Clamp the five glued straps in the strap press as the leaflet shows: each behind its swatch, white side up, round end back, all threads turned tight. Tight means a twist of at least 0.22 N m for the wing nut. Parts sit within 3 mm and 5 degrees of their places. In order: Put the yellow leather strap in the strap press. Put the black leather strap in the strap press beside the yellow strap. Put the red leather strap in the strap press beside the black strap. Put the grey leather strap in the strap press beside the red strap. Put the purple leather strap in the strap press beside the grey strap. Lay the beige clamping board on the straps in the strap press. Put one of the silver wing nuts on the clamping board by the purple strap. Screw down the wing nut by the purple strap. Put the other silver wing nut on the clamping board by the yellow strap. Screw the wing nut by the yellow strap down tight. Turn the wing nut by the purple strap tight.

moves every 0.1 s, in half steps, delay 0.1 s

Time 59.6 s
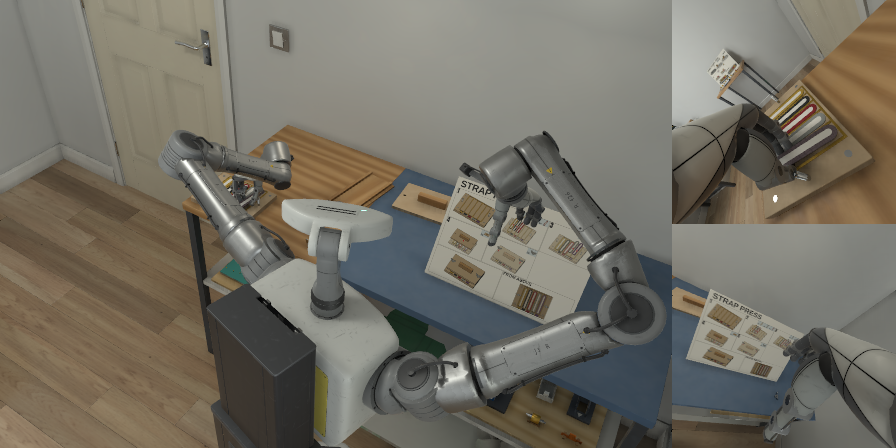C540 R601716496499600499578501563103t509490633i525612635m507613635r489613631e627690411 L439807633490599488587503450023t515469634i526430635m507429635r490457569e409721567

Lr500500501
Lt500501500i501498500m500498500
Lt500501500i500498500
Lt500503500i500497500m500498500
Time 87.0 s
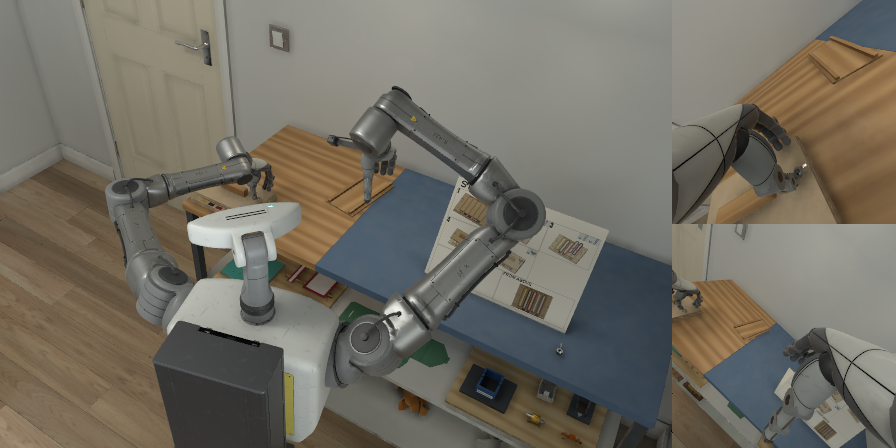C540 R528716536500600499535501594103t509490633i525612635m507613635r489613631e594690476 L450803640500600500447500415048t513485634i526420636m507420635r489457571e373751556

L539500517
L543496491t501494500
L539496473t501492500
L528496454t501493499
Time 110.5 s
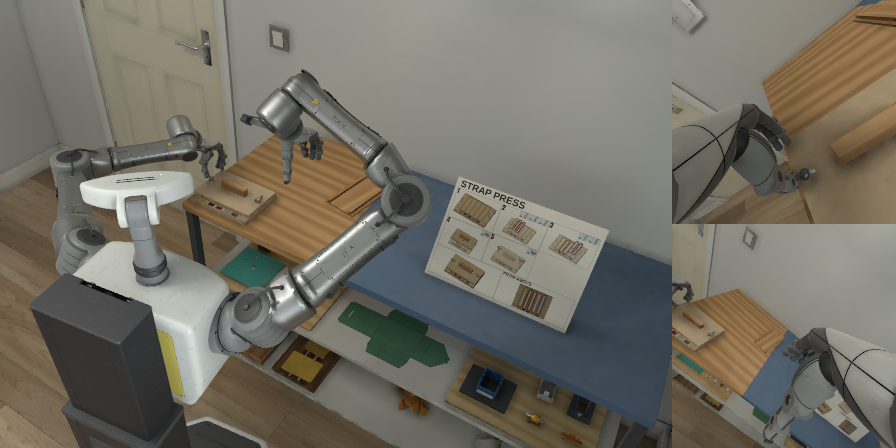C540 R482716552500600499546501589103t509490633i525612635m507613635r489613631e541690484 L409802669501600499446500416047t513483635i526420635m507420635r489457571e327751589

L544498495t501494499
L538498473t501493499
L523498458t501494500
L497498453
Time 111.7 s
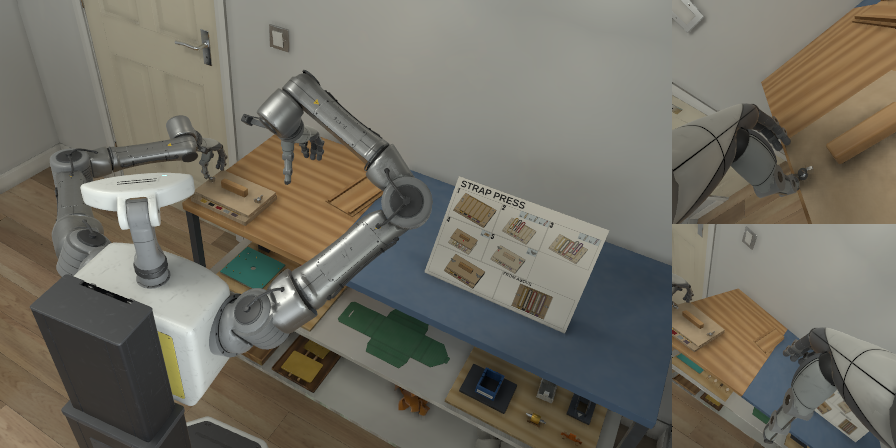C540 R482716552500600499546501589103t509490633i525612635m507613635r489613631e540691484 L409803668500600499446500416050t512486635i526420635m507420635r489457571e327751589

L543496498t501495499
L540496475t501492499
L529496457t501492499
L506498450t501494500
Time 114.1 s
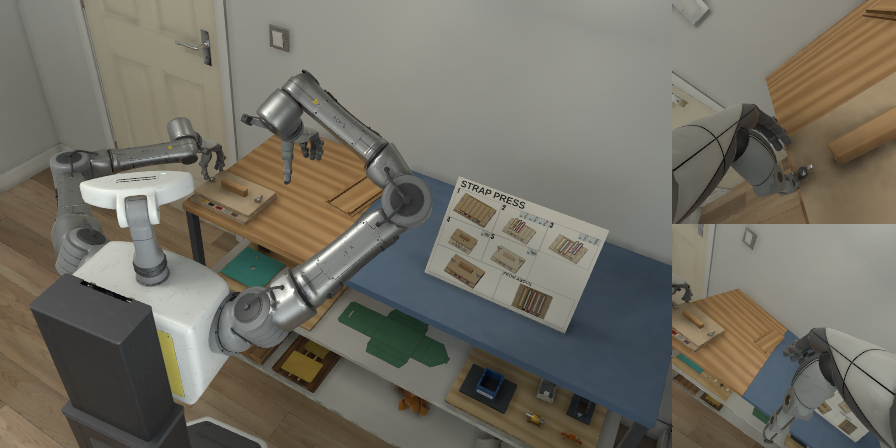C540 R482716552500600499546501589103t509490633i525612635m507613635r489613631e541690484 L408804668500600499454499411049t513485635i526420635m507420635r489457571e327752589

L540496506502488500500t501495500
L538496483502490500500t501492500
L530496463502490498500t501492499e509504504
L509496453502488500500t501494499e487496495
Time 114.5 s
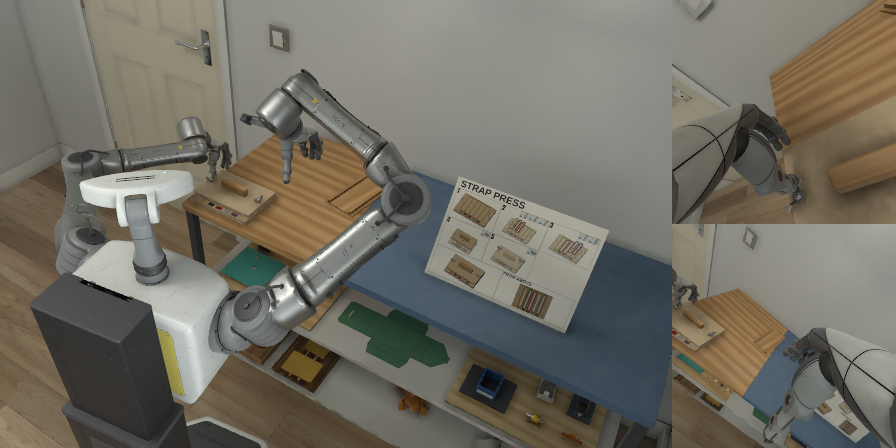C540 R482716552500600499546501589103t509490633i525612635m507613635r489613631e541690484 L414803667500600500461500408041t514477634i526420635m507420635r489457571e331753591

L488498457500486500500
L471500472500488500500t500502500
L465500489500488500500t499505501
L467500502500488500500t499506501
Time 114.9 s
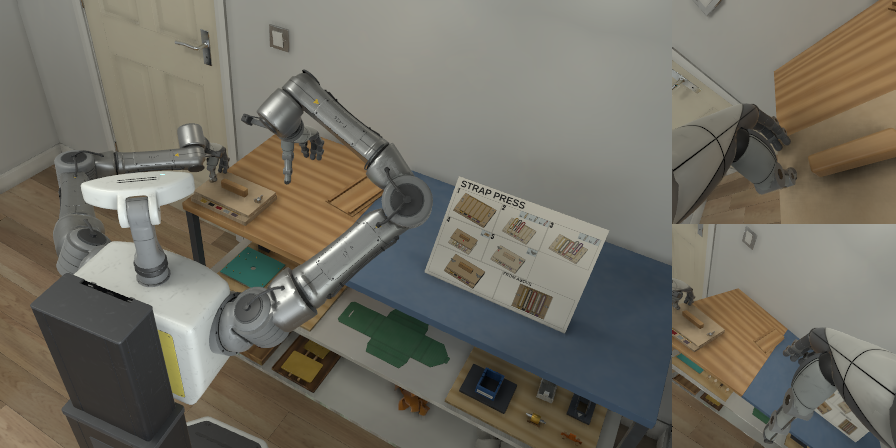C540 R483716552499600499546501589103t509490633i525612635m507613635r489613631e541690484 L410803661500600500469501405036t515473633i526420635m507420635r489457571e326752589

L474500509498488500500t499508501
L479500512500490502500t499508501
L481500513500492502500t499508501
Lt499507501
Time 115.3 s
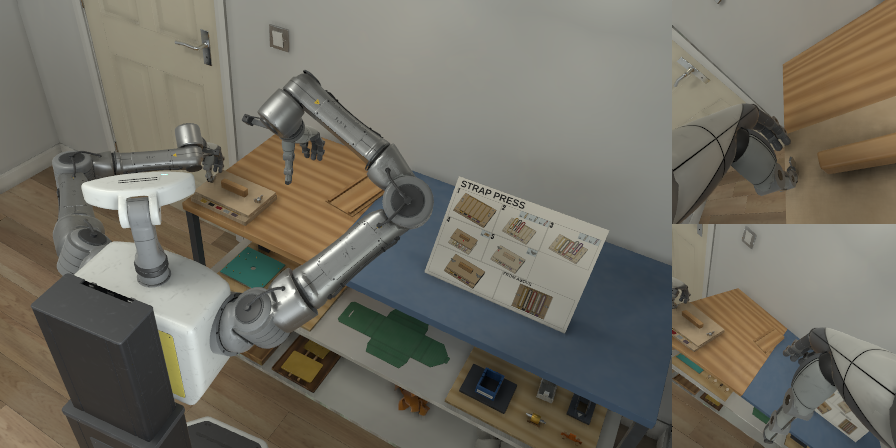C540 R483716551499600499546501589103t509490633i525612635m507613635r489613631e541690484 L408803663501600500477500403042t514478634i526420635m507420635r489457571e326752589

hold
L491500502502500500500
Lt500498500
Lt501496499
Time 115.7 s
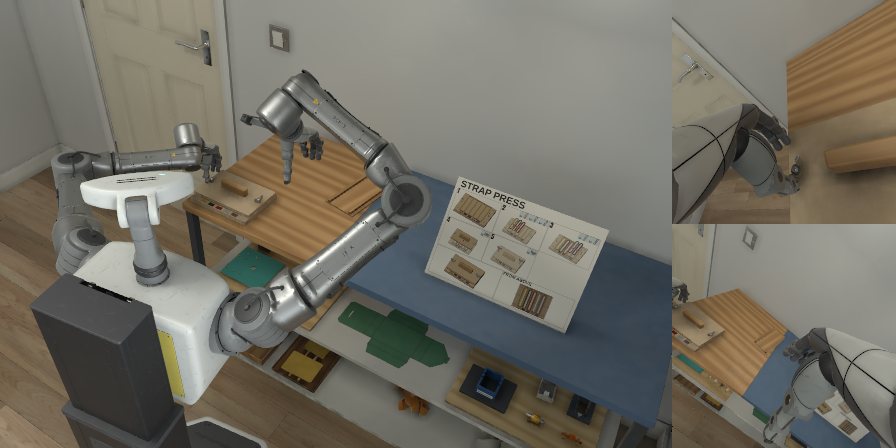C540 R483716552500600499546501589103t509490633i525612635m507613635r489613631e541690484 L406803664501600500478500402049t513485635i526420635m507420635r489457571e325753588

L496498497t500497499i500503500m500503500
L494498491500502500500i500507500m500506500
L495498487500504500500i500510500m500509500
L495498485i500505500m500505500
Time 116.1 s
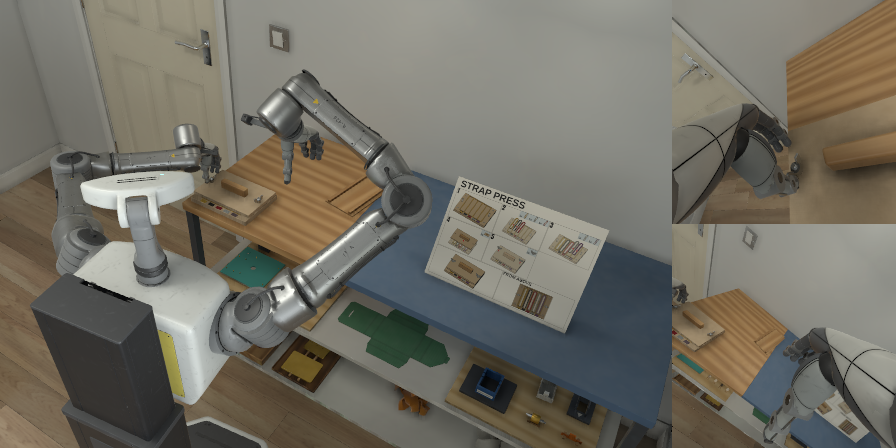C540 R483716552500600499546501589103t509490633i525612635m507613635r489613631e541690484 L406804662500600500477500403040t513483634i526427636m507426635r489457571e324752588

L500496482i500505500m500505500
L500496482500502500500t500495500i500502500m500501500
L499498484t501486498i499506498m500505498r500500498
L500498490500502500500t500497500i500502500m500502500r500500501
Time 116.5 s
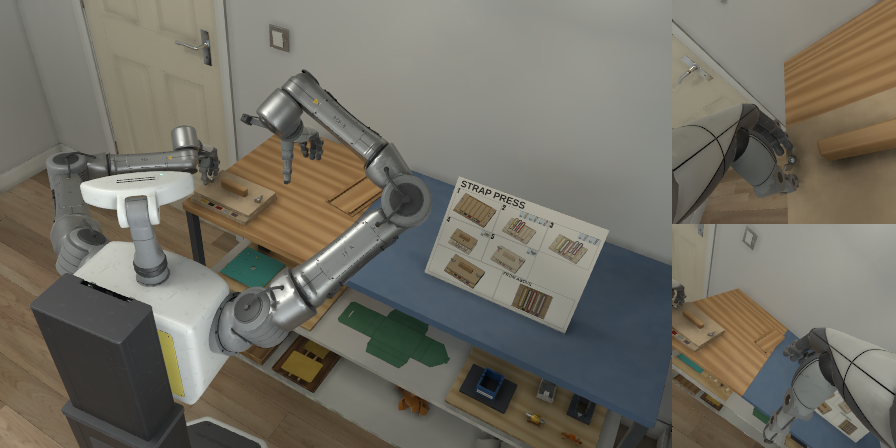C540 R483716552500600499546501589103t509490633i525612635m507613635r489613631e541690484 L405804659500600500476500403029t514477634i526432635m507430635r489457570e322752587

Lt500498501i500504501m500504501r500500501
Lt500498501i500502501
Li500505500m500505500
L500498498t501494500i500500499m500506500
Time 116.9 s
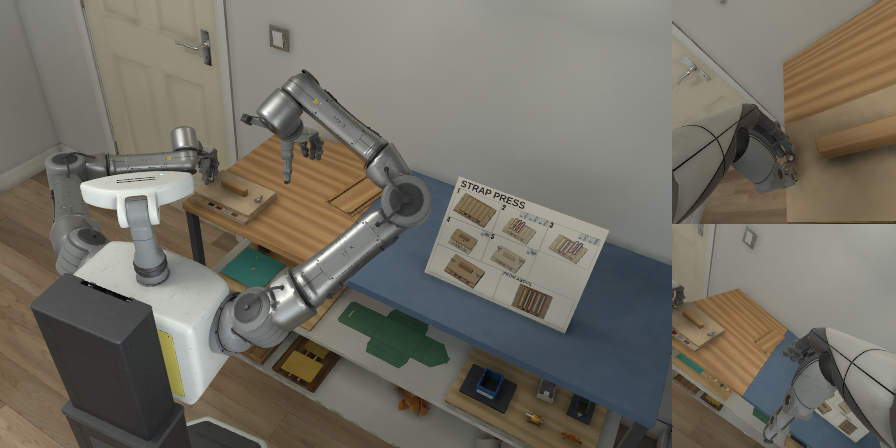C540 R483716552500600499546501589103t509490633i525612635m507613635r489613631e541690484 L405803659500600500475500403022t515473634i526435636m507435636r489457571e322752587

Lt501494500m500505500
Lt501495500m500505500
Lt501495500m500506500
Lt501495500
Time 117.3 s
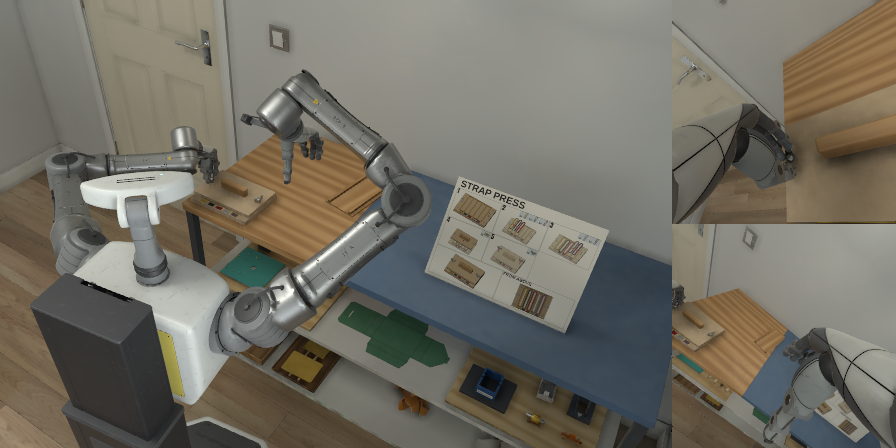C540 R483716552500600499546501589103t509490633i525612635m507613635r489613631e541690484 L405804659500600500475500403012t516466634i526434635m507442636r489457571e322752587

Lt501495500i500499500
Lt500499500i499500500
Lt501486495i499507498m499507496r500500498
Lt503475490i498512496m499512493r500500497
L500498498500510500500t502481493i499509497m499508495r500500497
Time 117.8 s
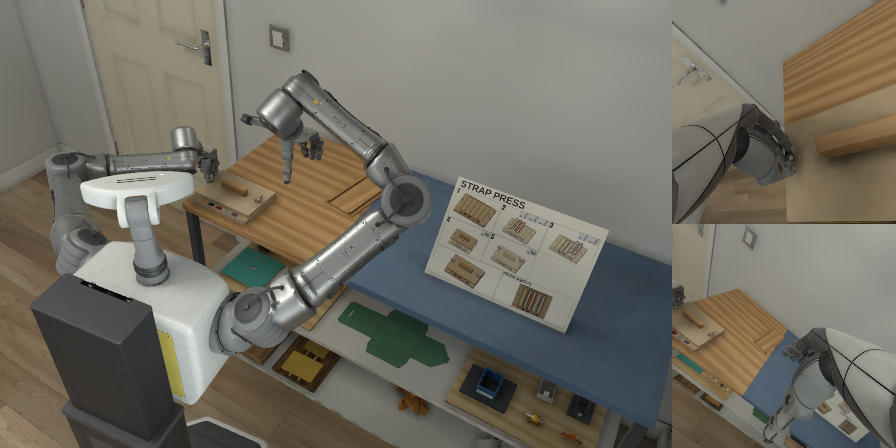C540 R483716552500600499546501589103t509490633i525612635m507613635r489613631e541690484 L405804659500600500475500403004t517462634i525435635m507448634r489456570e322752587

L500496500500534500500t502480492i499510496m499506496r500500497
L502496500500552500500t502477490i499510496m498508495r500500497
L502496500500558500500t502474488i498512495m498510494r500500497
L502496500500560498500t502475489i498511496r500500497
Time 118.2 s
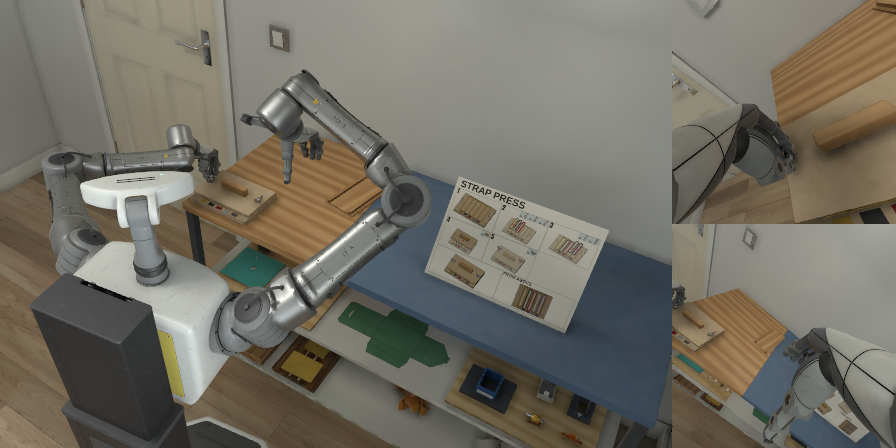C540 R482716552500600499546501589103t509490633i525612635m507613635r489613631e541690484 L405804659500600500451500413001t517460633i525437634m507449633r489456566e319751586

L502496500500560498500t502478491i498510497m498509495r500499497
L504496499500560498500t502477491r500499497
L504496499500560500500t502474489i498511496m497510494r500499497
L504496499500556500500t503470486i498513495m497512493r500499498
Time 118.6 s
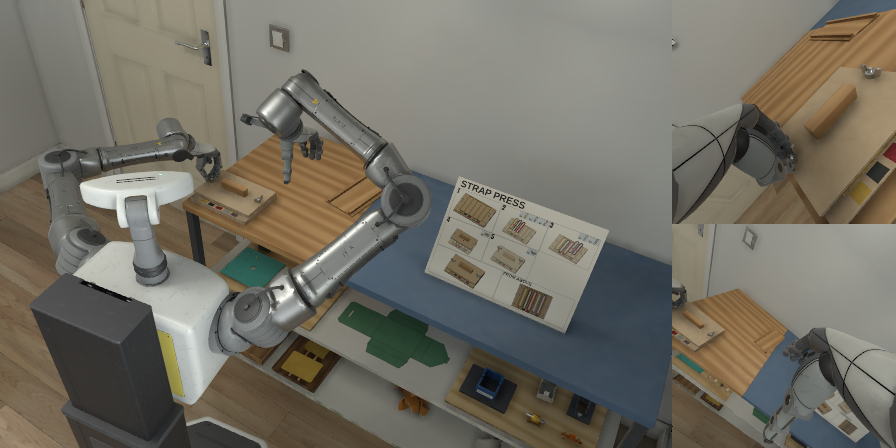C540 R482716552500600499546501589103t509490633i525612635m507613635r489613631e541690484 L406804659501600500419500441002t517461633i525437634m508449633r489455562e320749586

L502496498500546500500t503469485i498514494m497512492r500499499e530500514
L502496500500540500500t503469485m498511493r500498499
L504496499500538500500t503469485
L504496499500538500500t503469485
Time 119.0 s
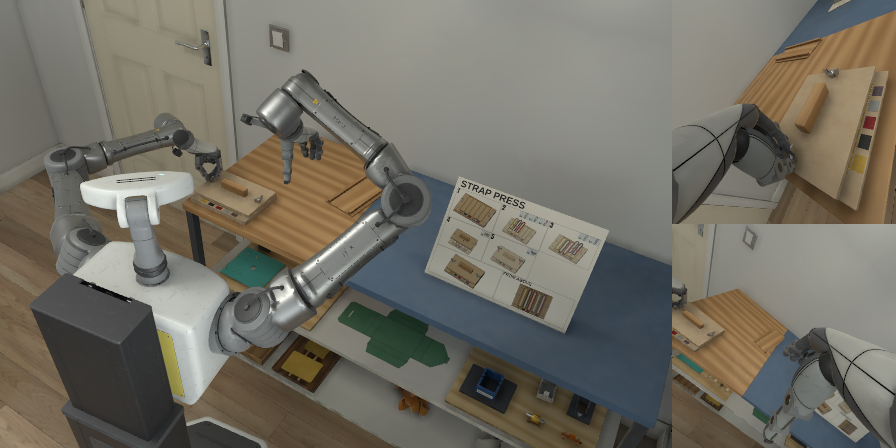C540 R482716552500600499546501589103t509490633i525612635m507613635r489613631e541690484 L406804660501600500405501470001t517460633i524436634m507450633r489454560e324750588

L504496499500538502500t503469485i499515494
L504496499500538502500t503469485
L504496499500538502500t503469486
L504496499500538500500t503469485
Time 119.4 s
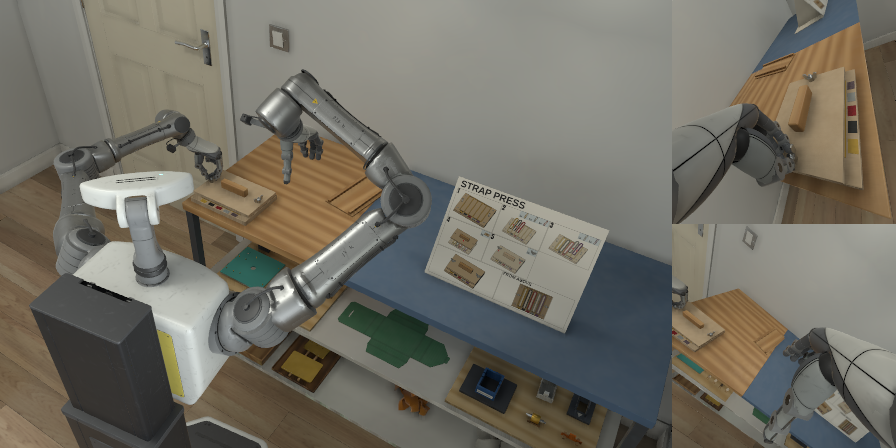C540 R482716552500600499546501589103t509490633i525612635m507613635r489613631e541690484 L406804660501600500400501495001t517460633i525436635m507450633r489453560e331752591

L504496499500540500500t503469485
L505496497500540502500t503469485
L505496497500540502500t503469486
L505496497500540502500t502469486
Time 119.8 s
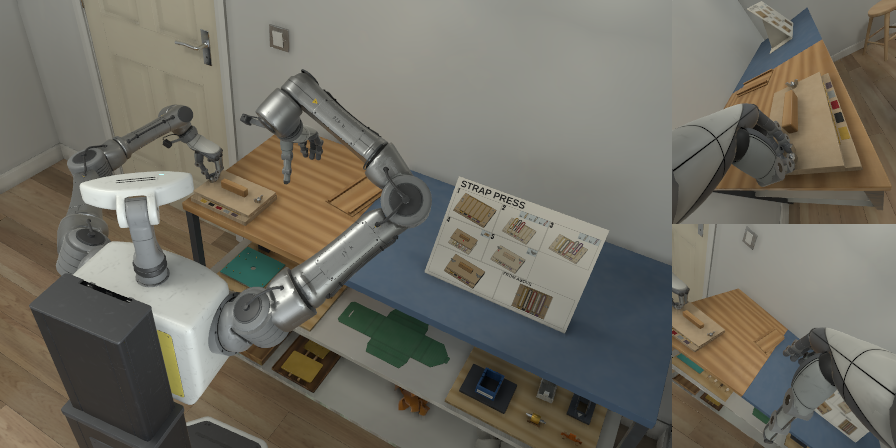C540 R482716552500600499546501589103t509490633i525612635m507613635r489613631e541690484 L406804660501600500402501522001t517460633i525435635m507450633r489453560e341753593

L505496497500540502500t502469486
L505496497500534502500t502470485
Lt502470486i498517493
Lt502470486
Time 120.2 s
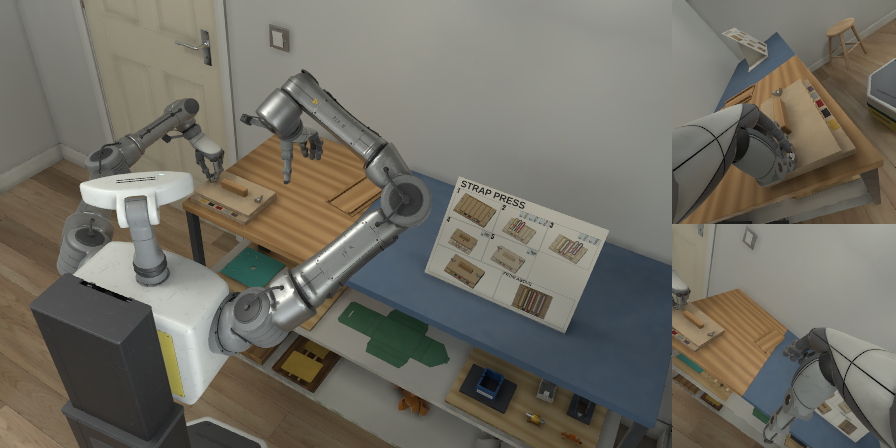C540 R482716552500600499546501589103t509490633i525612635m507613635r489613631e541690484 L406804660502600499410502543002t517460633i524435635m507450633r489453560e350752595

Lt502470486
Lt502470486
L501498496500500500500t502470486
Lt502470486
Lt502470486
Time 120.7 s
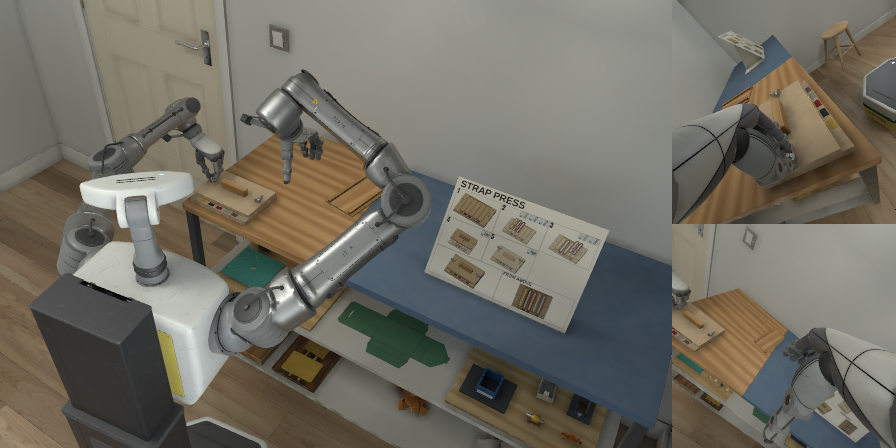C540 R483716552500600499546501589103t509490633i525612635m507613635r489613631e541690484 L406804660502600499409502542001t517460633i524435635m507450633r489453560e349752595

Lt502470486
L503498496500502502500t501480492i499511496m498507496
L505496497501496504500t500495498i500503499m500502499
L507496497501488504500t500501500i500499500m501499500
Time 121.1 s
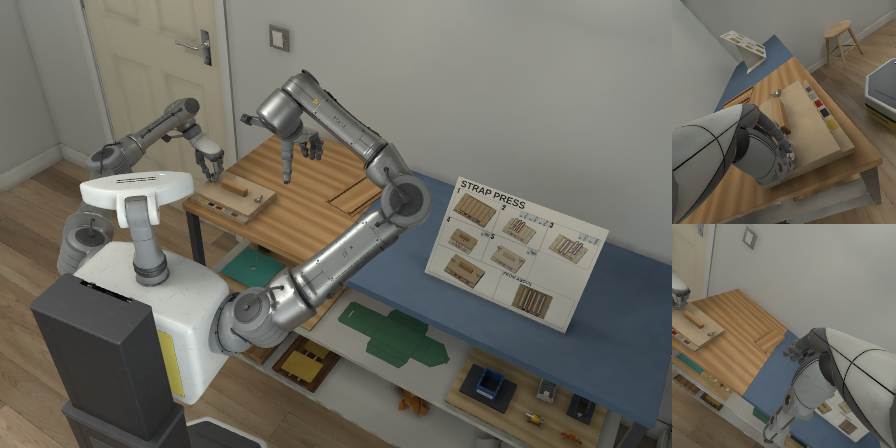C540 R482716552500600499546501589103t509490633i525612635m507613635r489613631e541690484 L406804660501600500408501540001t517460633i523434635m505451633r489453560e349752595

L505496497500482502500m502498500
L505492497500482500500t500500499i500499500m501498500
L502480498500484500500t500500499i500498500m500498500
L503464496500488500500t500502499i500496500m500496500
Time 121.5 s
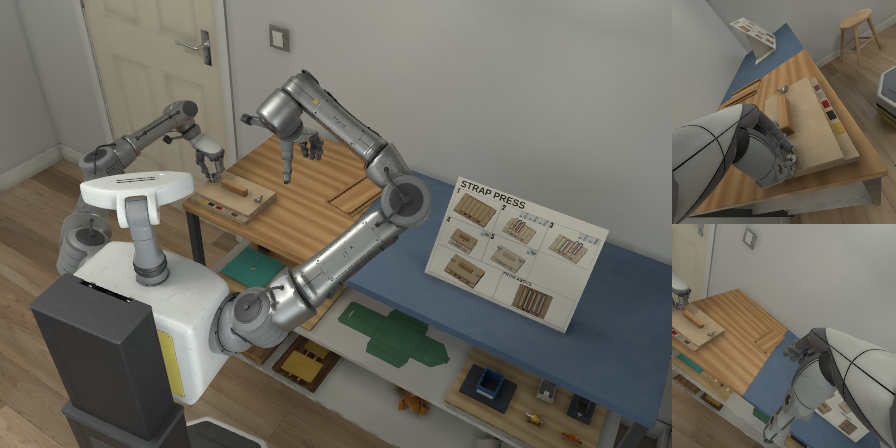C540 R483716552500600499546501589103t509490633i525612635m507613635r489613631e541690484 L407802660501600500404501529008t516465633i524433635m507448633r489453560e343752594

L505448493500488500500t499505500i501492500m500489501r500502504
L509444487500480502500t500502501i501496501m501490502r500501505
L518454481500462502500t500500501m500489502r500501506e455476489
L525468475500446500500t500498501i501502500r500501506
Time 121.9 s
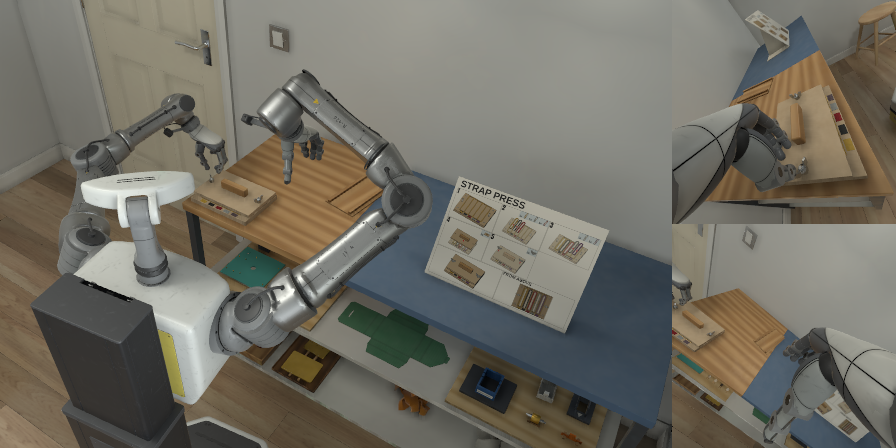C540 R483716552499600499546501589103t509490633i525612635m507613635r489613631e541690484 L409792658500600500401500512019t516467634i525427636m508437634r489454565e336748592

L530482471500438500500i501502500m499496501
L535490470500434500500i501503500r500502504
L537494469500434498500r500501502
L537496469500434498500i500503500
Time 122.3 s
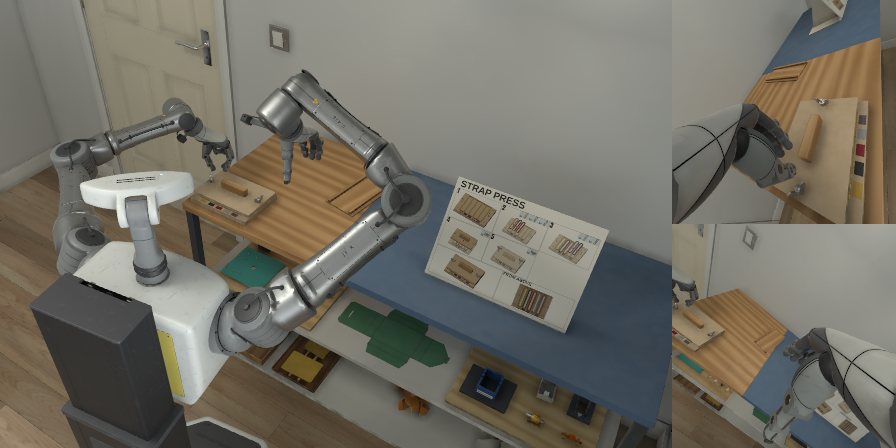C540 R483716552499600499546501589103t509490633i525612635m507613635r489613631e541690484 L416790653499600499406499466018t516466634i526430636m507433635r489457571e326744589

L535498468500434498500
L535500468502434498500
L535500468502434500500i500501500
L536500471500434500500
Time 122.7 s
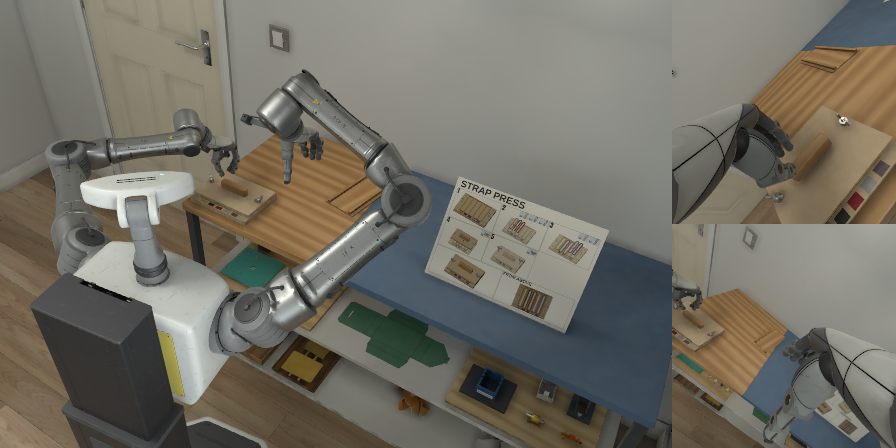C540 R483716552500600499546501589103t509490633i525612635m507613635r489613631e541690484 L423790646500600500432500426017t516466634i526432636m507433635r489457571e326744589

L536498473500436500500
L535500470500436500500
L535500470500434502500e571504520
L535498470502432502500
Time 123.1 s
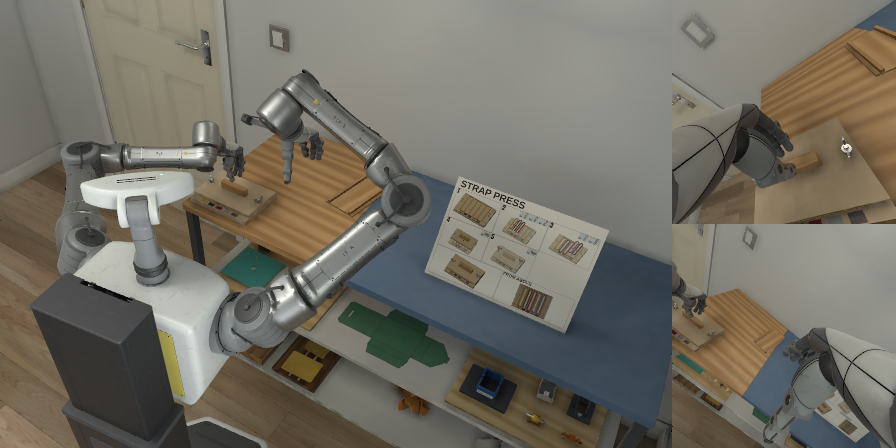C540 R483716552500600499546501589103t509490633i525612635m507613635r489613631e541690484 L431790641501600499474500404017t516466634i526433636m507433635r489457571e336745592

L536498471502434502500
L536500471500434502500
L535502470497434504500e602502512
L535504470499434504500e600486508
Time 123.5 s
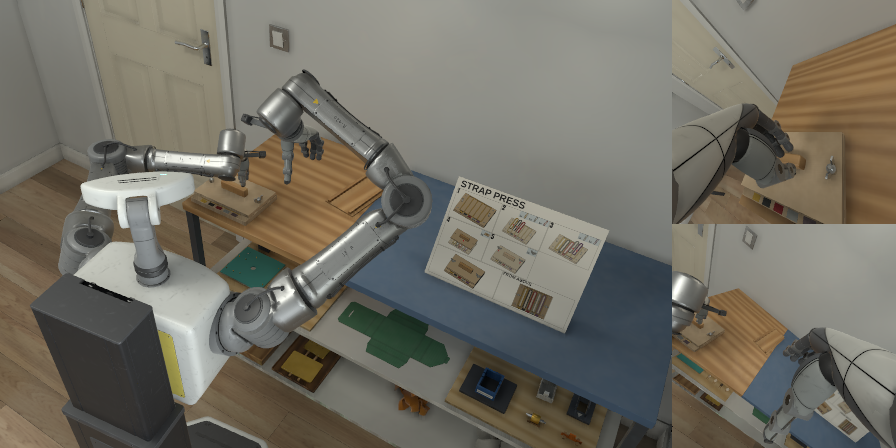C540 R483716552500600499546501589103t509490633i525612635m507613635r489613631e541690484 L438790635502600500522499402017t516466634i526433636m507433635r489457571e354746595

L533510470499436504500e596464501
L530516471500442502500e591454496
L523526478500456502500e571464494
L513530486500470502500e552484494
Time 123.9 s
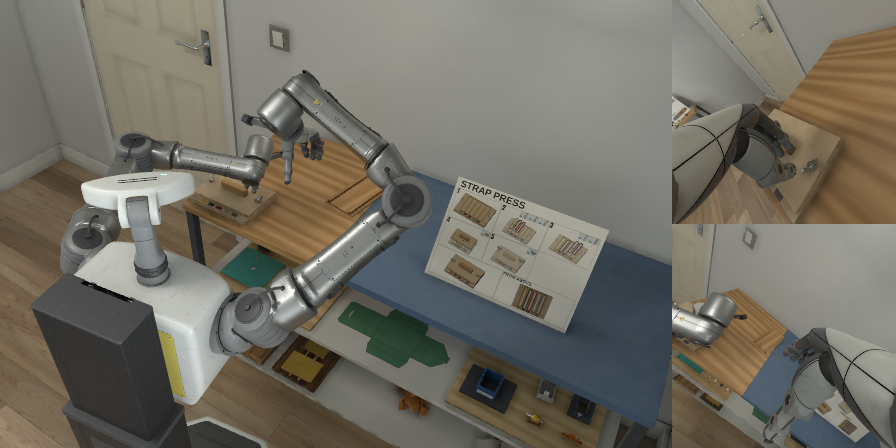C540 R483716552499600499546501589103t509490633i525612635m507613635r489613631e540691484 L445794630501600500558500419017t516466634i526433636m507433635r489457571e371739595

L505518493500484502500
hold
hold
hold
hold
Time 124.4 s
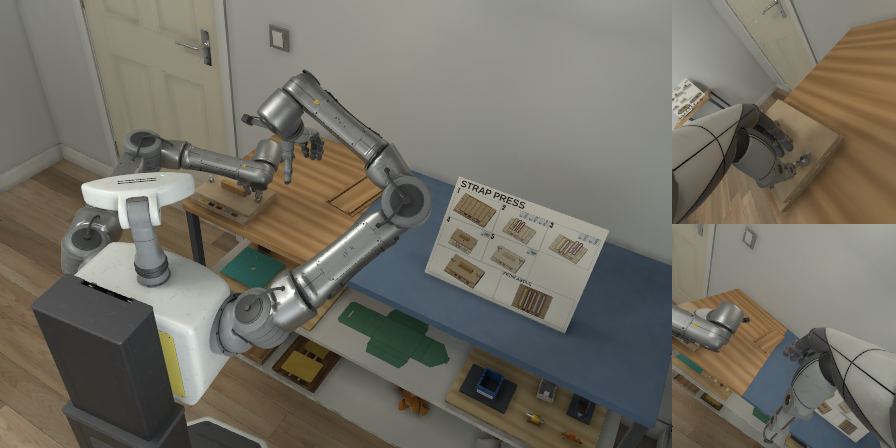C540 R483716552499600499546501589103t509490633i525612635m507613635r489613631e540691484 L445796629500600500564500423017t516466634i526433636m507433635r489457571e374738595

hold
L496500499
hold
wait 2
L505504505500510498500e506488499
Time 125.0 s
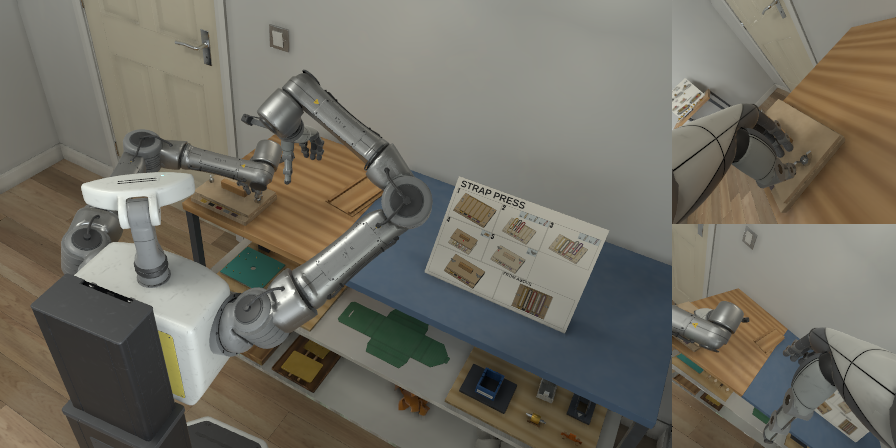C540 R483716552499600499546501589103t509490633i525612635m507613635r489613631e540691484 L445797629500600500564500423017t516466634i526433636m507433635r489457571e374738595

L512510511500518498500e502482498
L511520508500518500500e504492499
L504528503500516500500
L500526502500518500500
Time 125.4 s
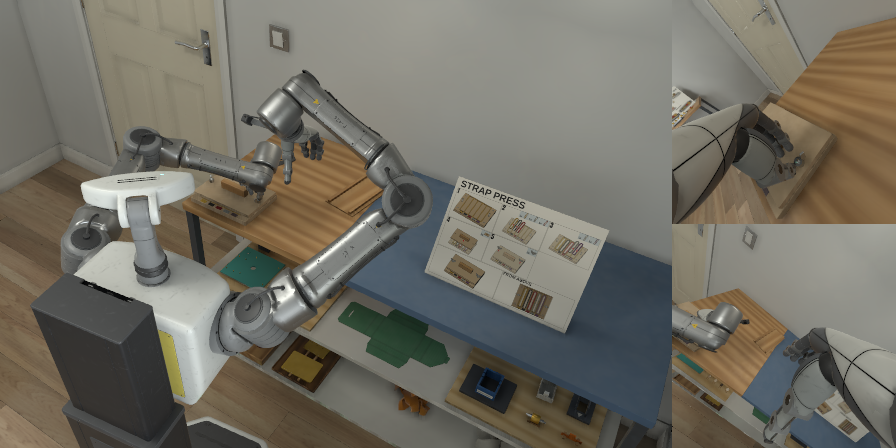C540 R483716552499600499546501589103t509490633i525612635m507613635r489613631e541690484 L447800631500600500555500417017t516466634i526433636m507433635r489457571e374736595

L498516500500522498500
L498506500500524498500
L496502499500524500500
L498498500500524500500
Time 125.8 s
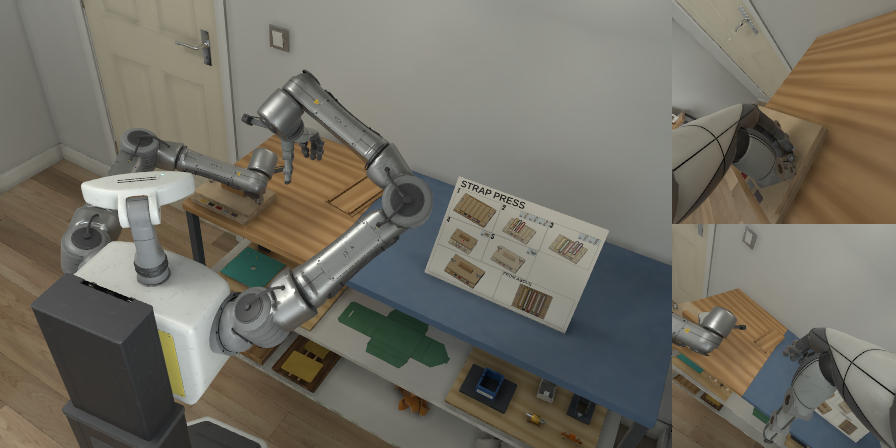C540 R483716552499600499546501589103t509490633i525612635m507613635r489613631e541690484 L447803632500600500541500409017t516466634i526433636m507433635r489457571e370737595

L498498500500526498500
L498498500500524498500
L498498498500520500500t500498500i500502500m500502500e479514502
L498496500500512500500t501495500i500505500m500505500
